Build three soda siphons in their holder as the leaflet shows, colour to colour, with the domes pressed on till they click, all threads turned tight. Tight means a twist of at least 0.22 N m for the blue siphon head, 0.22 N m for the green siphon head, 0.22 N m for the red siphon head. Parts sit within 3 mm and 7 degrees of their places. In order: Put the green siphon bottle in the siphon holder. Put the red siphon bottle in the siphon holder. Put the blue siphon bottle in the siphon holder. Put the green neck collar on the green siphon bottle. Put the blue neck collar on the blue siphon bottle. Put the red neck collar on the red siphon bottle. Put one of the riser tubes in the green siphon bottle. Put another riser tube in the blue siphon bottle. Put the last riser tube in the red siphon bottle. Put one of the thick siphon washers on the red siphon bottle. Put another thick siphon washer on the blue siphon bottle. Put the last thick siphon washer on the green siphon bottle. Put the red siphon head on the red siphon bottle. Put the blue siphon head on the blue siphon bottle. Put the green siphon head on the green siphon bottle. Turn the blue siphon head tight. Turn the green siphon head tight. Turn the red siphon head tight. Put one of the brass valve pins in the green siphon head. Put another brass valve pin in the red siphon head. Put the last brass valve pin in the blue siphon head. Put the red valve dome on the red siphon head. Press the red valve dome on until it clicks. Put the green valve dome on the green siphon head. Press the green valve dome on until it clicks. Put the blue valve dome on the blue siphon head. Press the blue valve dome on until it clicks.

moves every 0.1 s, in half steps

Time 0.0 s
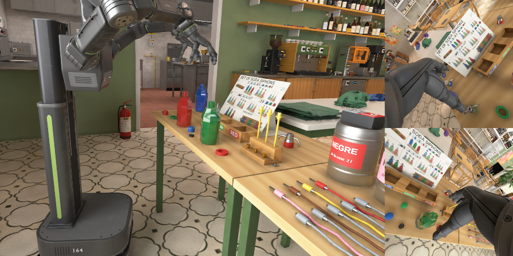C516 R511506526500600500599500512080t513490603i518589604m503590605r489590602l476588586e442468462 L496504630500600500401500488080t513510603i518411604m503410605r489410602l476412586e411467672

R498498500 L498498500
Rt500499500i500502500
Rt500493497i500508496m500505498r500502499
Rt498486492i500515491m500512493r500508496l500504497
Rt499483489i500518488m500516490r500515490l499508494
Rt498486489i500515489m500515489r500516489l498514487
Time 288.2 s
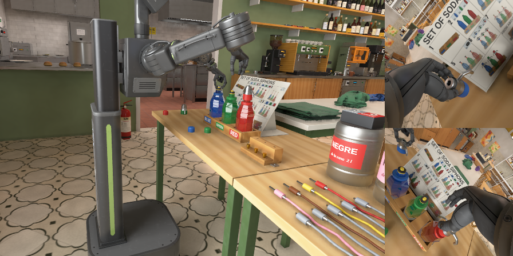C516 R553517553500600500575500566044t512511604i520568605m505568605r492534555l482533550e533480461 L545544649500600500401500489026t513481604i520443605m505443605r492465548l482465543e449494666

L485434384500482500500
L485434384498480499500i499510497r499499499
L485434384497480501500
L484434386499480502500e546446465
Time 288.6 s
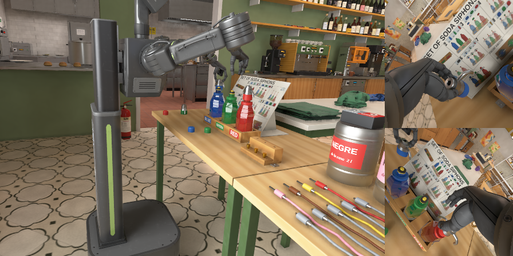C516 R553517553500600500575500566044t512511604i520568605m505568605r492534555l482533550e533480461 L542533629501600500403501477026t513481604i520443605m505443605r491464547l482465543e454486663

L483434383499482502500e549428452
L484438386500482500500e546408439
L486450399500482500500e536402431
L487470416500484500500e529414431
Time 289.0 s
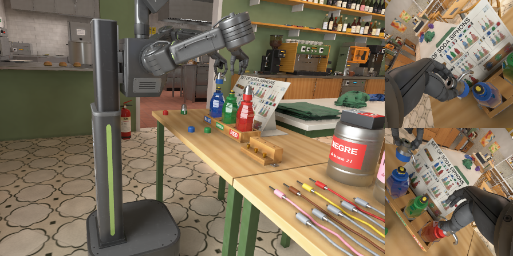C516 R553517553500600500575500566044t512511604i520568605m505568605r492534555l482533550e533480461 L540522609501600500406501466026t513481604i520443605m505443605r491464547l482465542e461471653

L490498446e521448452
L493518473
L495520492
hold
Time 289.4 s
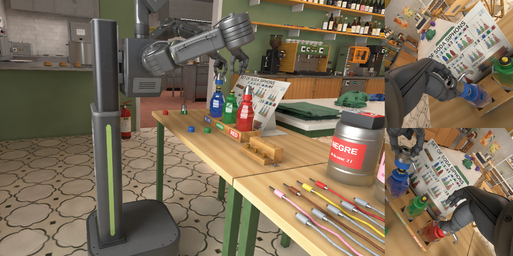C516 R553517553500600500575500566044t512511604i520568605m505568605r492534555l482533550e533480461 L539524602500600500407500462026t513481604i520443605m505443605r491464547l482465542e464465647

hold
L498498499
hold
hold
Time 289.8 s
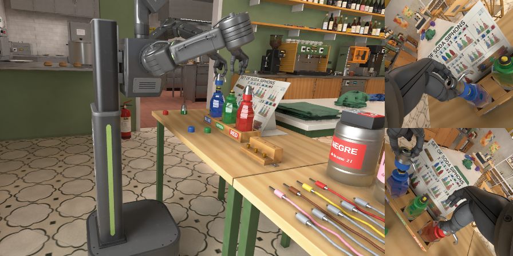C516 R553517553500600500575500566044t512511604i520568605m505568605r492534555l482533550e533480461 L539524602500600500407500462026t513481604i520443605m505443605r491464547l482465542e464465647

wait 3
L497498501
L496498502
hold
hold
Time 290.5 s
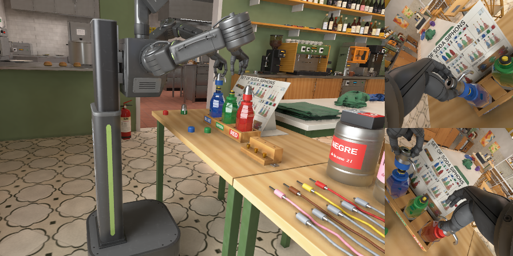C516 R553517553500600500575500566044t512511604i520568605m505568605r492534555l482533550e533480461 L539524602500600500407500462026t513481604i520443605m505443605r491464547l482465542e464465647

hold
hold
L497504498498502499500
L497508498498506499500
L496512500
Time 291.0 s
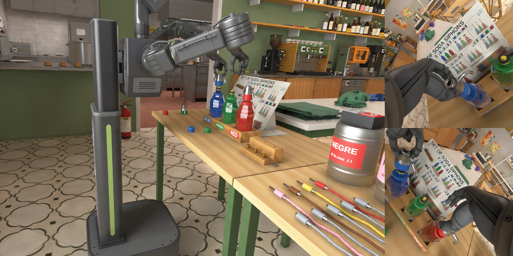C516 R553517553500600500575500566044t512511604i520568605m505568605r492534555l482533550e533480461 L539525602501600499407500464026t513481604i520443605m505443605r491464547l482465542e464466648

L497512501
L497512501
L498510499
L498510499
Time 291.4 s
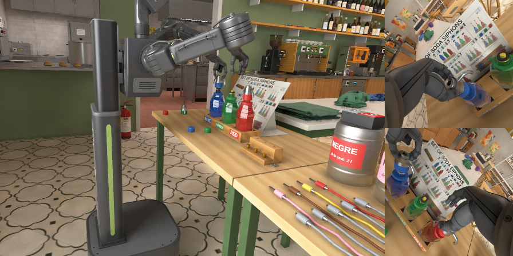C516 R553517553500600500575500566044t512511604i520568605m505568605r492534555l482533550e533480461 L539527602501600499406500465026t513481604i520443605m505443605r491464547l482465542e465467648

L498510499
L497512501
L497512501
L497512501
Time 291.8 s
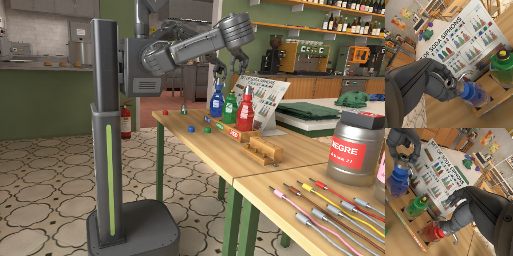C516 R553517553500600500575500566044t512511604i520568605m505568605r492534555l482533550e533480461 L539530602501600499406500465026t513481604i520443605m505443605r491464547l482465542e465468649

L498510499
L498510499
L497510498
hold
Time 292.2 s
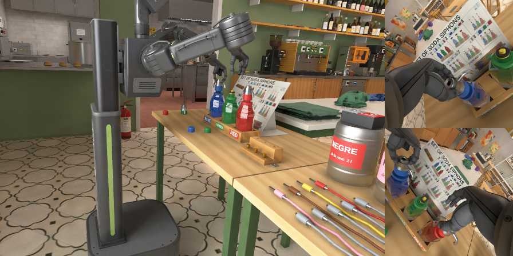C516 R553517553500600500575500566044t512511604i520568605m505568606r492534555l482533550e533480461 L539532602501600499406500465026t513481604i520443605m505443605r491464547l482465542e466469649

L497502501
hold
hold
L497500501498508499500
L497500501498522499500
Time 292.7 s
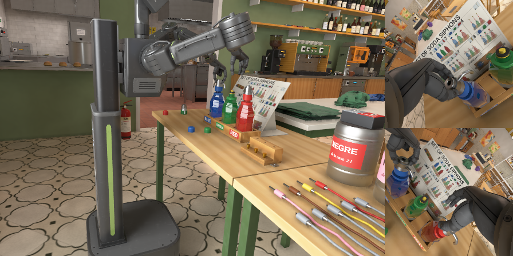C516 R553517552500600500575500566044t512511604i520568605m505568605r492534555l482533550e533480461 L539532602501600499406500466026t514481604i520443605m505443605r491464547l482465542e466470649

L497500501500536500500
L496500502500542500500
L497500501500542500500
L497500501500542500500t499482495
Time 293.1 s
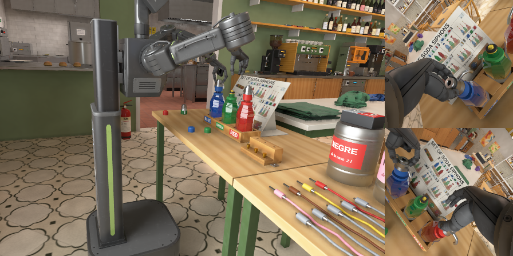C516 R553517553500600500575500566044t512511604i520568605m505568605r492534555l482533550e533480461 L539532602501600499401500488026t514481604i520443605m505443605r491464547l482465542e463473653

L497500501500536500500
hold
hold
hold
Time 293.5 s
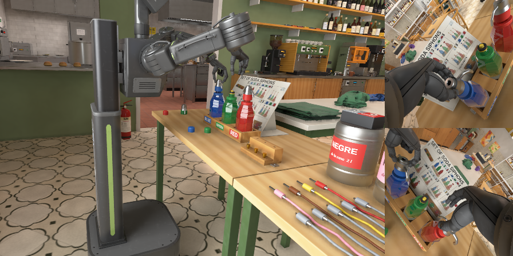C516 R553517553500600500575500566044t512511604i520568605m505568605r492534555l482533550e533480461 L539532602500600499400500504025t514481604i520443605m505443605r491464547l482465542e461475655

hold
Lt499491498i499505499m500504499
L497498501t501500500i500501500m500501500
Lt500501500i500499500m500499500
L497496501t500501500i500498500m500498500
L496484500t500502500i500498500m500498500
L496466502t500503500i500498500m500497500
